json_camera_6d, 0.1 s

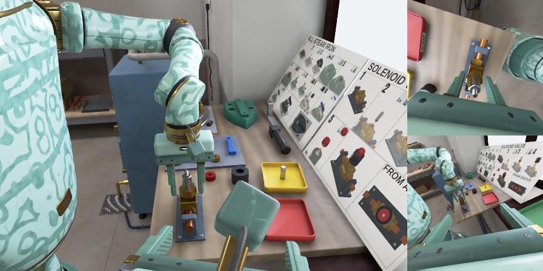R 21 107 297, 18 -9 98, 98 7 -17, 110. L -34 109 654, 4 90 44, -100 7 -6, 45. Camera 465, -5 -89 -45
{"right": {"position": [0.021, 0.107, 0.297], "rotation": [0.057, -0.993, -0.104, 0.983, 0.074, -0.171], "gripper": 0.110}, "left": {"position": [-0.034, 0.109, 0.654], "rotation": [0.089, 0.438, -0.895, -0.995, 0.074, -0.063], "gripper": 0.045}}

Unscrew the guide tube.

{"right": {"position": [0.021, 0.107, 0.297], "rotation": [0.057, -0.993, -0.104, 0.983, 0.074, -0.171], "gripper": 0.110}, "left": {"position": [-0.034, 0.109, 0.655], "rotation": [-0.131, 0.438, -0.890, -0.991, -0.028, 0.132], "gripper": 0.045}}
